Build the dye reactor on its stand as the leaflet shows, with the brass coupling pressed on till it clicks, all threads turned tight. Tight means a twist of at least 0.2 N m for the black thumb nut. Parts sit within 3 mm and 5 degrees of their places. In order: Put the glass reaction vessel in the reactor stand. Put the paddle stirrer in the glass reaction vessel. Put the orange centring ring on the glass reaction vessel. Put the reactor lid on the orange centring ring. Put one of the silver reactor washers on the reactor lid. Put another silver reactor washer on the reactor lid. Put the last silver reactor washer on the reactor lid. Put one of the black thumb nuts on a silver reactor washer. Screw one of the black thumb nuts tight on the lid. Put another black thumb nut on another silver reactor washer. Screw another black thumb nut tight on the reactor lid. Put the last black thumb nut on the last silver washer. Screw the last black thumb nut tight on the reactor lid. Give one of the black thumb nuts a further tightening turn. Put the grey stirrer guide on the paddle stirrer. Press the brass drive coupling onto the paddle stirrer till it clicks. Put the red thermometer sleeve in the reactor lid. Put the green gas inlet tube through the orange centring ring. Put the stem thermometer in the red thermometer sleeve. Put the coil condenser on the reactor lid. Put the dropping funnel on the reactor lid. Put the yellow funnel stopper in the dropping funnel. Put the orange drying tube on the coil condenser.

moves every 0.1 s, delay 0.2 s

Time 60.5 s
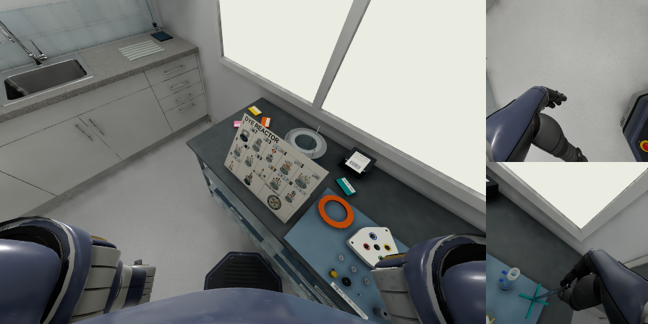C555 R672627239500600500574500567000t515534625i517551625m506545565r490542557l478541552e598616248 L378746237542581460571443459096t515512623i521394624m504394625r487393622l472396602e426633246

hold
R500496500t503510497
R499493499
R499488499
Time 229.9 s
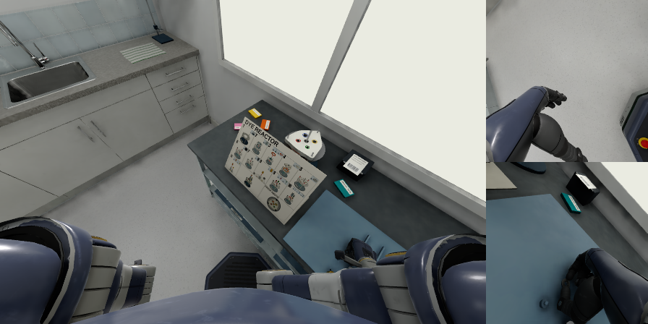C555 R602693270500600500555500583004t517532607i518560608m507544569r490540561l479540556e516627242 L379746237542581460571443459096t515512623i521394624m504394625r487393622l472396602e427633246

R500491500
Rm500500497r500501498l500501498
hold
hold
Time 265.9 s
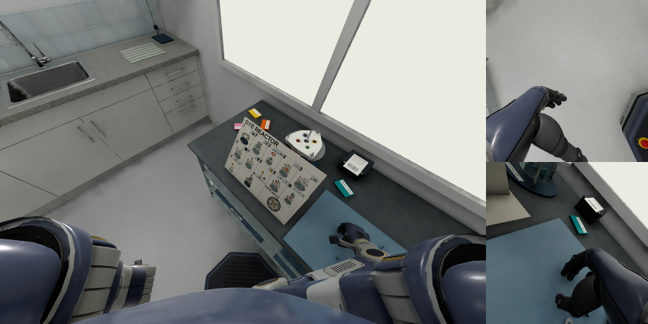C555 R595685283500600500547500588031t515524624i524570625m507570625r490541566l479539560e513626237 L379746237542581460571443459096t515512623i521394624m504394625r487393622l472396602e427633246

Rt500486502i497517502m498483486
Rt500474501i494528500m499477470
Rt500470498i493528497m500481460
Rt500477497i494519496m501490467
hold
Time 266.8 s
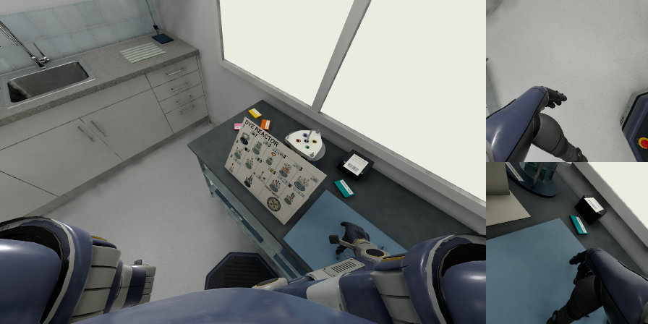C555 R595685283500600500547500588072t515488623i515606623m506543576r490541566l479539560e513626237 L379746237542581460571443459096t515512623i521394624m504394625r487393622l472396602e427633246

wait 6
R500498499t500512502i500486502
R500496499t500516501i500482499
R501494499t500515499i500484496
R501494498500501500500t500510494i500488486
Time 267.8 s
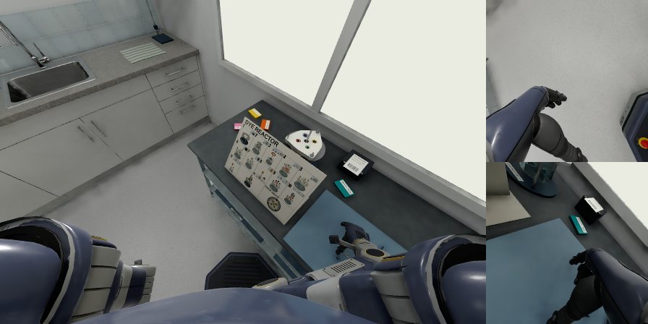C555 R595684283500600500547500588062t515494624i515598625m506544574r490541566l479539560e513626237 L379746237542581460571443459096t515512623i521394624m504394625r487393622l472396602e427633246

R502495496t501510488i501489485
R503496493500502500500t501510484i501490488
R504499491500503500500t501510488i502490495
R504503490500503500500t501512493i501491499
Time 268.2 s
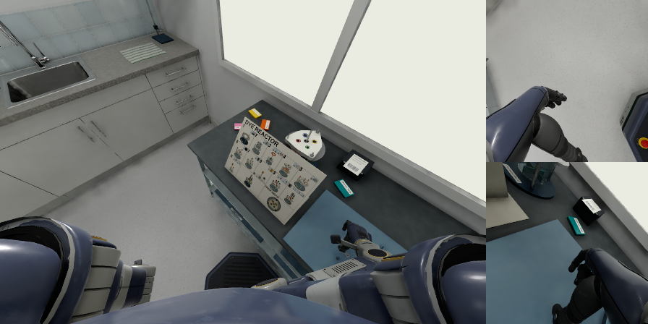C555 R596682282500600500548500588035t516511616i516578610m506544574r490541566l479539560e513625237 L379746237542581460571443459096t515512623i521394624m504394625r487393622l472396602e427633246

R504506489500503500500t501510498i501495500
R504508488500504500500t500503499i500498499
R505508488500504500500t501509497i502490496m500500498r500500498l500500498
R505507489500503500500t500499500i500499500m500499500r500499500l500499500
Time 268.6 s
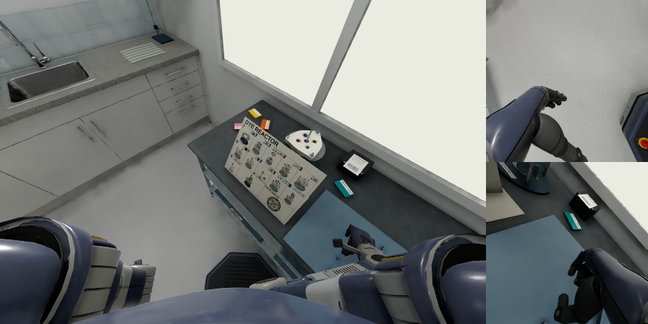C555 R597683277500600500552500585018t517523607i517569608m506544574r490541566l479539560e512625238 L379746237542581460571443459096t515512623i521394624m504394625r487393622l472396602e427633246

R505507489500503500500t500501500m500500501r500500501
R504507490500503500500m500500501l500500501
R504506491500503500500
R503505492500503500500
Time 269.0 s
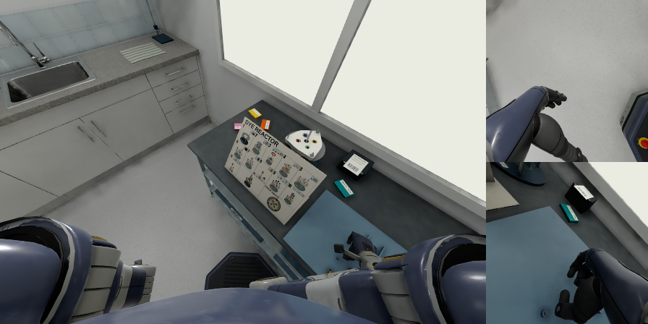C555 R599687273500600500557500582015t517525606i517567607m506543574r490540566l479539560e512625238 L379746237542581460571443459096t515512623i521394624m504394625r487393622l472396602e427633246

R503504492500503500500
R503504493
R502504495500501500500
R502503496500501500500
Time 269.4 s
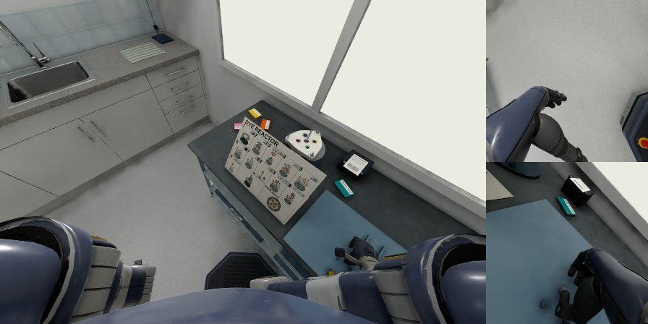C555 R600689269500600500560500580015t517526606i517568607m506544574r490541566l479539560e512625239 L379746237542581460571443459096t515512623i521394624m504394625r487393622l472396602e427633246

R501502496
R501501497500501500500
R501501498
hold
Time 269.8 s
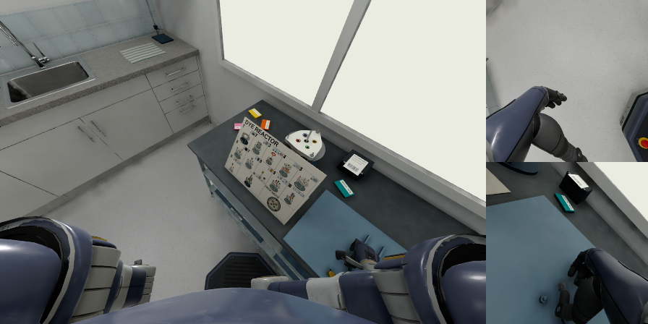C555 R601690268500600500561500579015t517526606i517568607m506544574r490541566l479539560e512625239 L379746237542581460571443459096t515512623i521394624m504394625r487393622l472396602e427633246

hold
hold
R500505500e500500504
R500510500
R501511499
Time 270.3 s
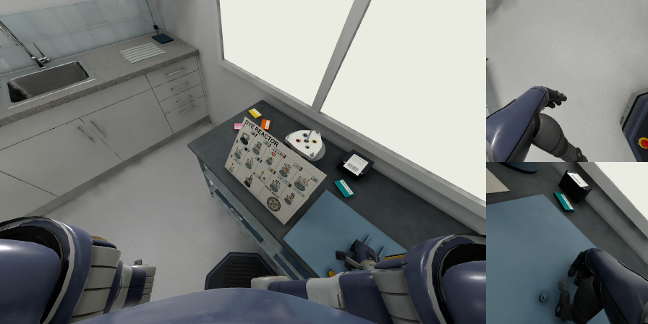C555 R601690267500600500561500579015t517526606i517568607m506544574r490541566l479539560e513626240 L379746237542581460571443459096t515512623i521394624m504394625r487393622l472396602e427633246

R501508499
R501504500
hold
hold
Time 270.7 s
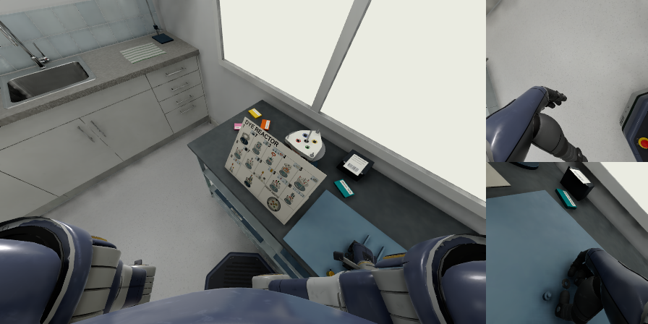C555 R601694267500600500561500579015t517526606i517568607m506544574r490541566l479539560e513626240 L379746237542581460571443459096t515512623i521394624m504394625r487393622l472396602e427633246

Rt501504501i500497501
Ri501496501
Rt501504500
Rt500503500i500495500
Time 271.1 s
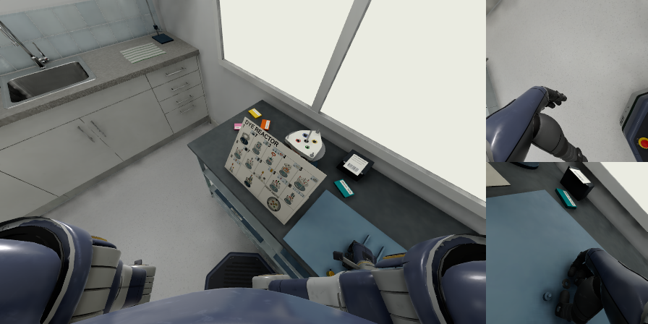C555 R601694268500600501562499579012t517528607i517566608m506543574r490541566l479539560e513626240 L379746237542581460571443459096t515512623i521394624m504394625r487393622l472396602e427633246

Ri500495500
Rt500502500i500495500
Rt500503500i501495500
Rt500503500i500495500
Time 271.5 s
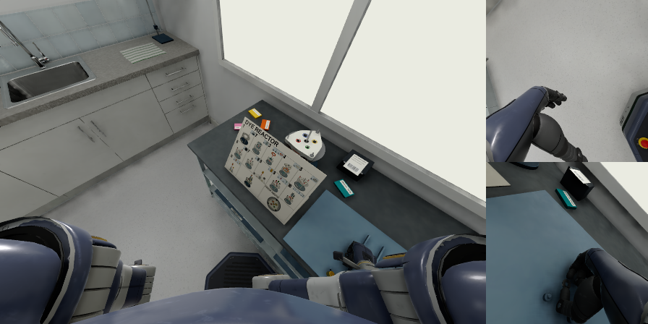C555 R601694268500600500561500579006t517531607i518561608m506543574r490541566l479539560e513626240 L379746237542581460571443459096t515512623i521394624m504394625r487393622l472396602e427633246

Rt500501500i500499500
Rt500501499i500498499m500500499r500500499l500500499
Rt501503498i501497498m500500497r500500497l500500497
R501498499l501500497
R501493499t501504498i501495498m500500497r500500497
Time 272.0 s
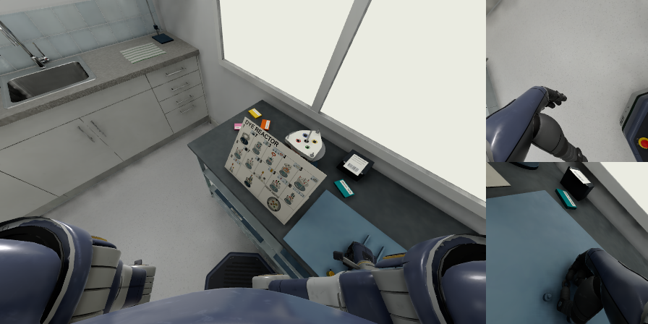C555 R601694268500600500561500579005t517532607i518560608m506544573r490541565l478539559e513626240 L379746237542581460571443459096t515512623i521394624m504394625r487393622l472396602e427633246

R501488499t500504498m500500497r500500497l501501498
R500486499m500500497l500500498
R500491500t500503498m500500497r500500497l500500498
Rt500502499i500497499m500500497r500501498l500501498
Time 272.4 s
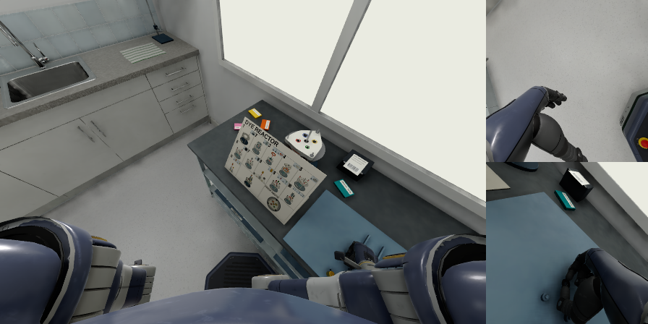C555 R601690267500600500561500579004t518532607i518559608m507544569r490541562l479540556e512625240 L379746237542581460571443459096t515512623i521394624m504394625r487393622l472396602e427633246

Rm500500499
Rl500501500
hold
hold
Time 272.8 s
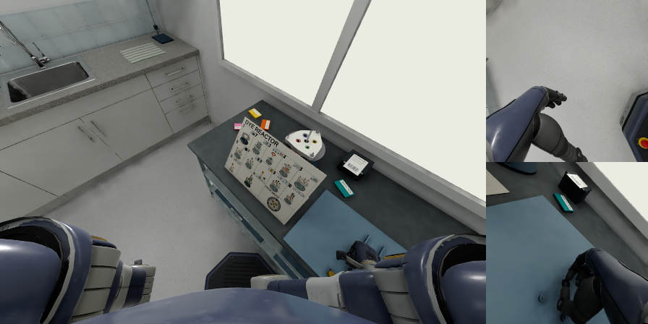C555 R601689268500600500561500579004t518532607i518559608m507544567r490541560l479541554e512625240 L379746237542581460571443459096t515512623i521394624m504394625r487393622l472396602e427633246

R501489499
R501477499500499500500
R500464499
R500454500500498500500e501501502
R500448501499497500500e505503503
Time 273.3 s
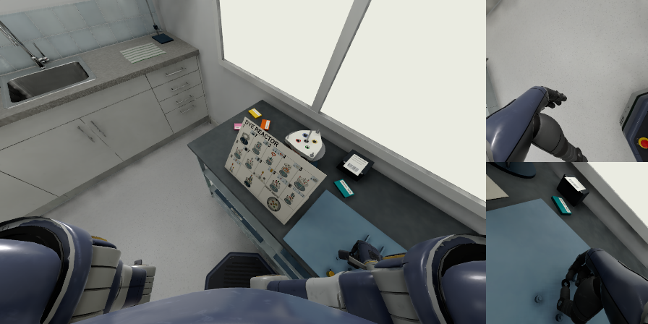C555 R601682267500600500561500579004t518532607i518559608m507544567r490541560l478541554e511625239 L379746237542581460571443459096t515512623i521394624m504394625r487393622l472396602e427633246

R500446503500497501500e511506501
R497446509500497501500i501496498m500500501r500500501e515508499
R495448516500497501500r499500500
R491453524500497501500t500504498i501495498m500501499r500500499
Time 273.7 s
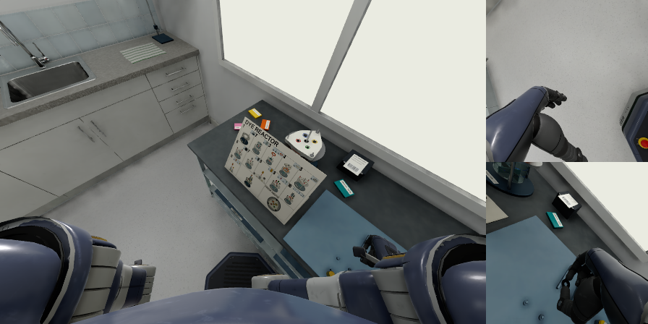C555 R600659269501600500558500582004t518532607i518559608m507544567r490541560l478541554e515627240 L379746237542581460571443459096t515512623i521394624m504394625r487393622l472396602e427633246

R488458532500497501500r500501498l500500499
R485466539500497500500m500501498l500500498
R484473544500497500500m500500498r500501498
R482480548501497501500
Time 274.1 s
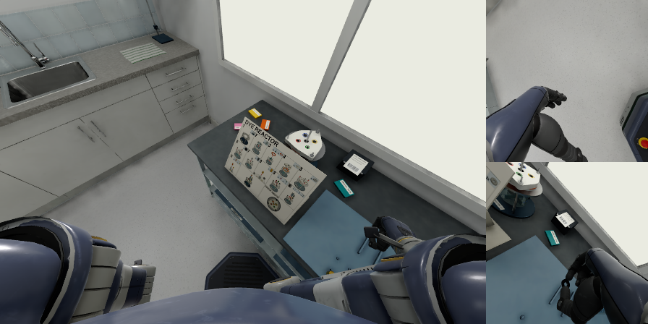C555 R596639281500600499554500584005t518532607i518559608m507544566r490542559l478541554e527631236 L379746237542581460571443459096t515512623i521394624m504394625r487393622l472396602e427633246

R481485550501497501500
R481487551
R481487550501498500500
R480488550501497500500
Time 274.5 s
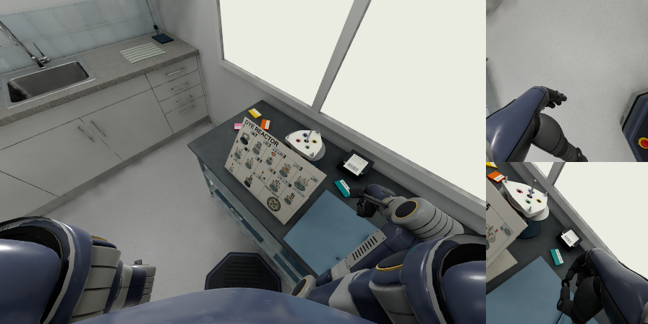C555 R587631302500600499550501586004t518532607i518559608m507544565r490542557l478541552e547635239 L379746237542581460571443459096t515512623i521394624m504394625r487393622l472396602e427633246

R480488550500497501500
R481487550500498501500e544487541
R481487550501498500500e535483542
R480487549501497500500e525481543
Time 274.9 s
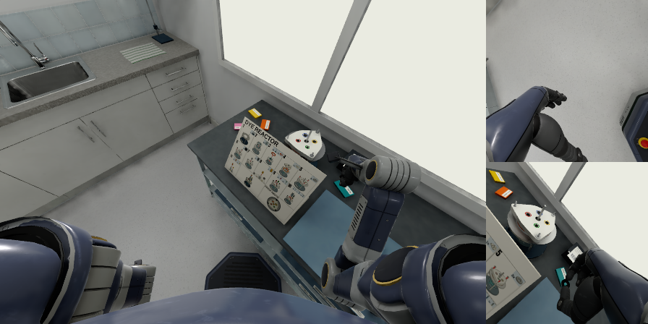C555 R579625324500600499547501588004t518532607i518559608m507544565r490542557l478541552e568631254 L379746237542581460571443459096t515512623i521394624m504394625r487393622l472396602e426633246

R480487549501497501500e517480544
R480487550501497501500e510478543
R480487550e505476542
R481488549501497500500
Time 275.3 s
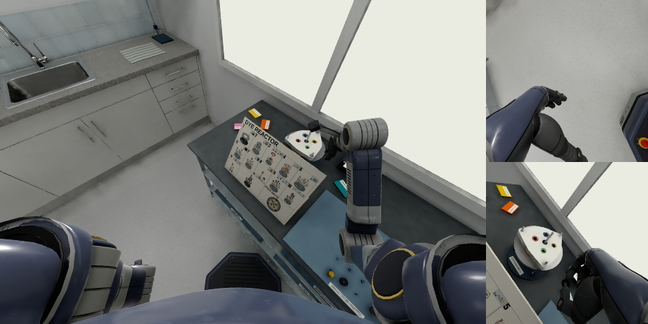C555 R570620347500600499544501590004t518532607i518559608m507544565r490542557l478541552e576622274 L379746237542581460571443459096t515512623i521394624m504394625r487393622l472396602e426633245

R481490549501497500500
R481495550501497501500
R481502550501497501500
R483516545501496501500
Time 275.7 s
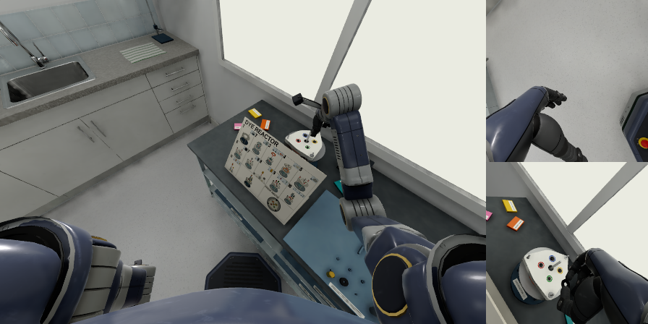C556 R561615369501600499540501592004t518532607i518559608m507544565r490542557l478541552e575610291 L379746236542581460571443459096t515512623i521394624m504394625r487393622l472396602e426633245

R485530538502496500500
R490543527502496500500i501494497
R495551516501496501500
R499553506501497501500e498514489
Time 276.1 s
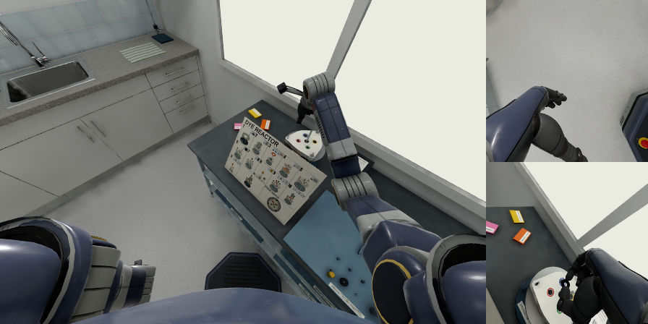C556 R554624388501600499535501594004t518532607i518559608m507544565r490542557l478541552e569607297 L379746236542581460571443459096t515512623i521394624m504394625r487393622l472396602e427633245

R501548500501498500500e500514487
R503536498
R502523498501499500500
R501512498t500503498i501495497
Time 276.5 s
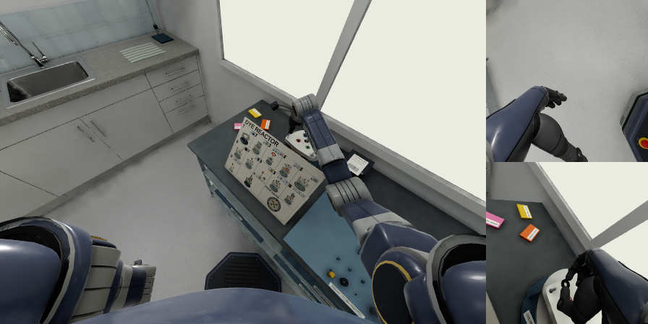C556 R553644391501600499532501595004t518532607i518559608m507544565r490542557l478541552e568611293 L379746236542581460571443459096t515512623i521394624m504394625r487393622l472396602e427633245

Rt500502499i501496498m500500501r500500501l501500501
Rm500500502r500499502
Rl501500502
Rm500500502
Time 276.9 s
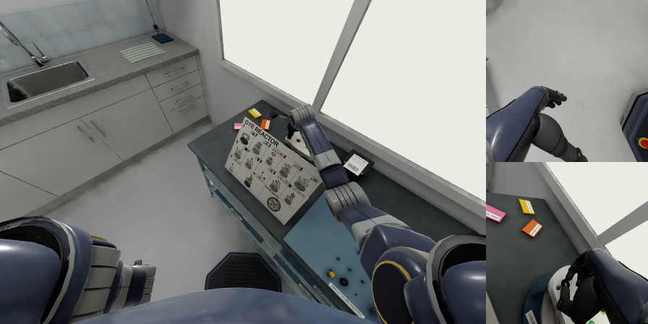C556 R553649391501600500531500595004t518532607i519559608m507544565r490542558l478541553e568612292 L379746236542581460571443459096t515512623i521394624m504394625r487393622l472396602e427633245

hold
hold
R500499498
hold
R501499498
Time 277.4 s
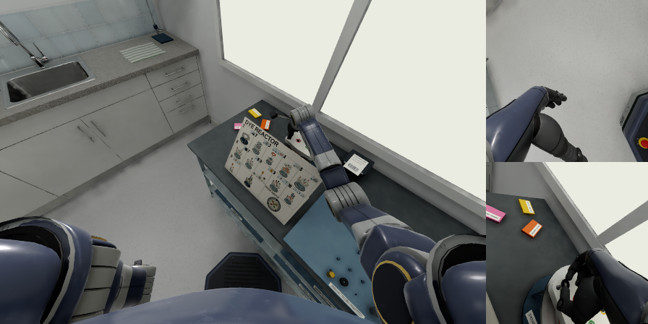C556 R553649391501600500531500595005t518532607i519559608m507544567r490541560l479541554e568613292 L379746236542581460571443459096t515512623i521394624m504394625r487393622l472396602e427633245

hold
R501499499
R501500500
R501501500500500501500
R501501500
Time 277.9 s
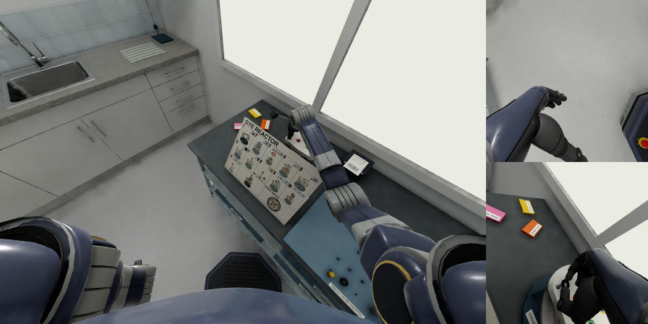C556 R553649391501600500531500595005t518532607i519559608m507544567r490541560l479541554e568613292 L379746236542581460571443459096t515512623i521394624m504394625r487393622l472396602e427633245

R501501499
R501501499
R500500500
hold
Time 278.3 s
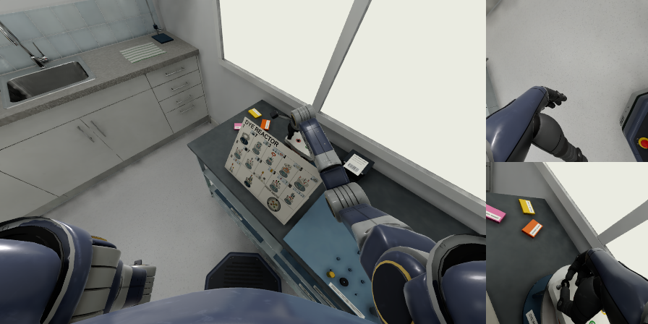C556 R553650391500600500531500595005t518532607i519559608m507544567r490541560l479541554e568613291 L379746236542581460571443459096t515512623i521394624m504394625r487393622l472396602e427633245

R499500499
hold
R500500498
R501500497
